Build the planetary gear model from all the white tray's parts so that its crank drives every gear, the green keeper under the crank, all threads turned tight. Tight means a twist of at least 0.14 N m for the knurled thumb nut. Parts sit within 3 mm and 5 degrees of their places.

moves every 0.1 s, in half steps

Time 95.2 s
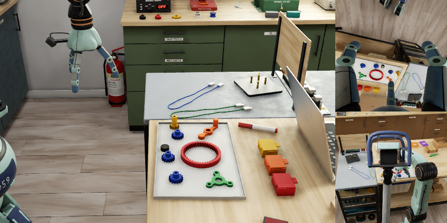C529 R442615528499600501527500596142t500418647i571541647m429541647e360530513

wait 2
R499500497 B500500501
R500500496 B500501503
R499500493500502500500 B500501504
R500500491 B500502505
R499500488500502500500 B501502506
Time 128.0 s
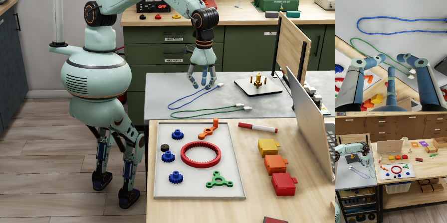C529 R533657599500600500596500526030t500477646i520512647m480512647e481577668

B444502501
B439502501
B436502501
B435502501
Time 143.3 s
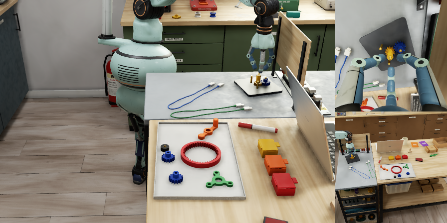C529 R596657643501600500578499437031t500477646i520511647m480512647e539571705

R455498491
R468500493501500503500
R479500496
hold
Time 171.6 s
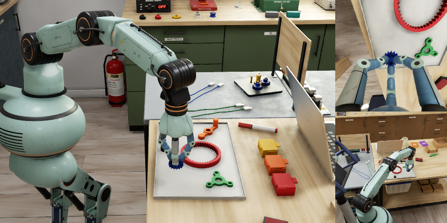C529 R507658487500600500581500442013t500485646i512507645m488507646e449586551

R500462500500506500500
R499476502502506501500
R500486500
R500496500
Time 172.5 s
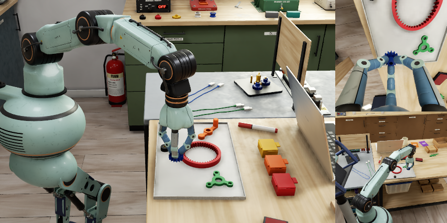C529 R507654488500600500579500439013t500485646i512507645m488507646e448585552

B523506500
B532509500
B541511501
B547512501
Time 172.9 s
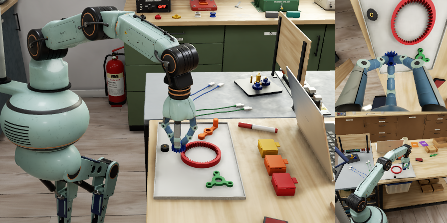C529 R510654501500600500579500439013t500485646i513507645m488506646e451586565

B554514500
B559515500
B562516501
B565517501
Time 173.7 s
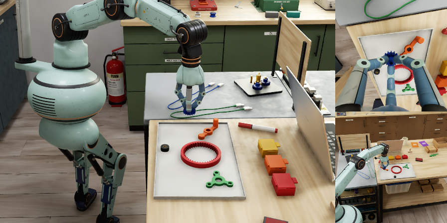C529 R521654557500600500580500440013t500485646i513507645m488506646e461585620

B557514500
B551513500
B545512501
B538510501
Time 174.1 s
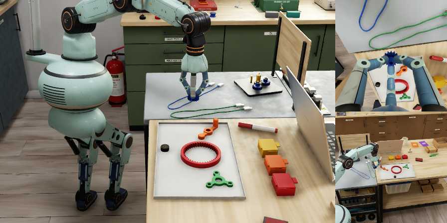C529 R525654578500600500580500440013t500485646i513507645m488506646e466585643

Rm506495497 B529507500
B520505500
B510503500
B505500500
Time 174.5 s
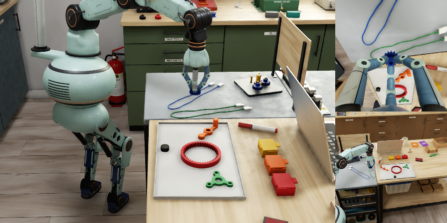C529 R527654590500600500580500440013t500485646i513507645m488506646e468585653

B510494500
B522489500
B534483500
B543479500
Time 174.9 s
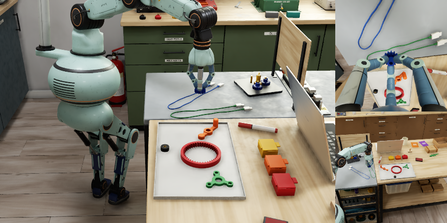C529 R534654595500600501580500440013t500485646i513507645m488506646e475585659

B550476500
B554473499
B557472499
B557472500
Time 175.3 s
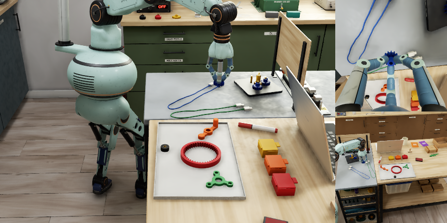C529 R551654609500600500580500440013t500485646i513507645m488506646e495585675

B554473500
B548476500
B541480500
B531484500
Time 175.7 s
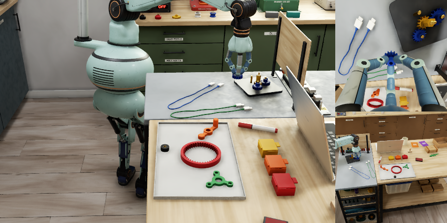C529 R573654627500600500580500440013t500485646i513507645m488506646e514585690

B521489500
B509495500
hold
hold
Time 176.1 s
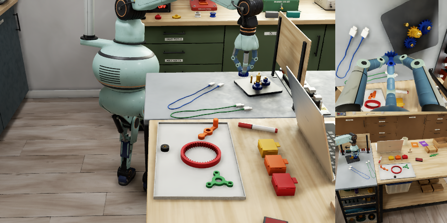C529 R578654631500600500580500440013t500485646i513507645m488506646e519585694

Ri493494495m506496497
hold
hold
hold
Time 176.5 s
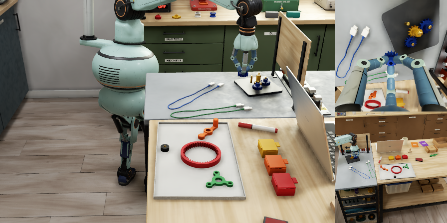C529 R578654630500600500580500440013t500485646i512506645m487506646e518585694

hold
R510500512
R522498527
R535496542500502500500
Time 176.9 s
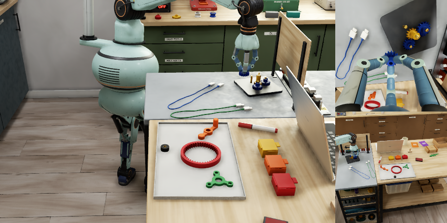C529 R579654632500600500580500440013t500485646i512506645m487506646e520585695

R541496552
R541498552500502500500
R534498544
R526498533
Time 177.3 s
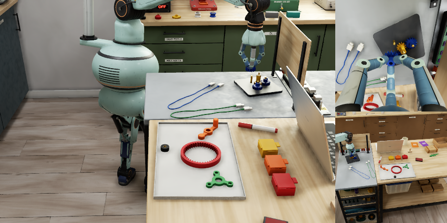C529 R588653643500600500579500438013t500485646i512506645m487506646e524583701

R519498525t500508496i493494496
R510498512500502500500
hold
R500500500
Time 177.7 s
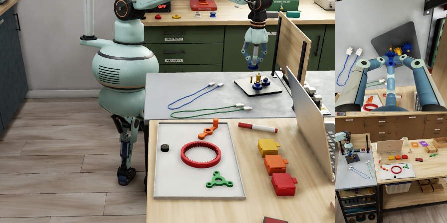C529 R591653647500600500578500438013t500485646i513506645m488506646e525583703

hold
hold
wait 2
R501506507499500502500
R502514514496500504500
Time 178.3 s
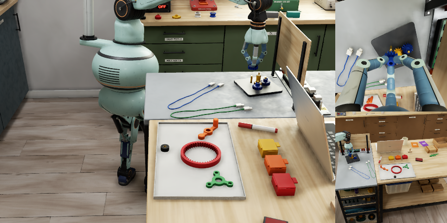C529 R591654648499600499578501438013t500485646i513506645m488506646e525583703

R503522513
R502526505499500502500
R498528499
R498526499
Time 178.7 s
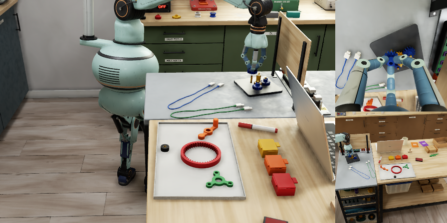C529 R591659649497600498578501438013t500485646i513506645m488506646e526584704

R500520500
R500516500
R500516500
R500518500
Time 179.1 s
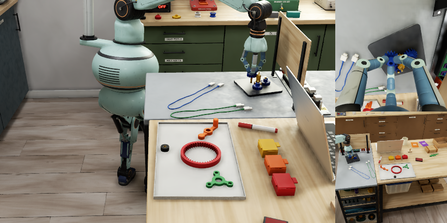C529 R591663649497600498578501438013t500485646i513507645m488506646e527584704

R500520500
R500520500
R500518500
R502514501
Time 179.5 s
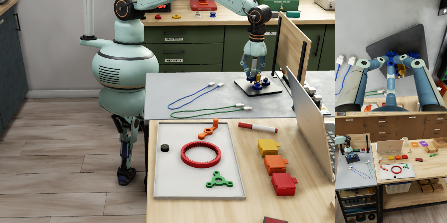C529 R591667649497600498578501438013t500485646i513507645m487506646e527586704

R502512501
R500512500
R500510500
R500508500
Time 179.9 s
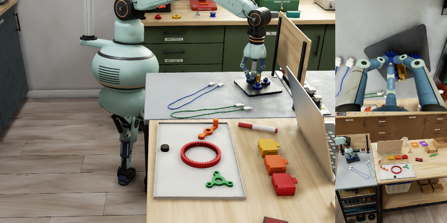C529 R591670649497600498578501438013t500485646i513506645m487506646e527587704

hold
R502502501
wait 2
Rt500507497i495495497m505497497
Rt500502499i498498499m502499499
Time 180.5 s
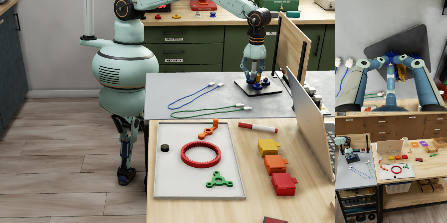C529 R591670649497600498578501438013t500485646i512506645m487506646e528587704

Rt500499500i501501500m499501500
Rt500497500i503502500m497502500
Rt500495500i505502500m496502500
Rt500494500i506503501m494504500
